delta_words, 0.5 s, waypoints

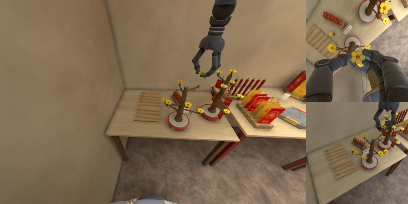R 276 252 541, 0 100 0, 64 0 -77, 27, tips 0 -25 176, 15 24 178, -15 25 178. Base. Head 3 41. Camera 720, 0 66 75, 100 0 0

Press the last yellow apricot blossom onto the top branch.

R right 4 down 34 away 3 tipaway 6 cw 2 tipright 5 close 15t500511497i500491497m500491497 B500500500
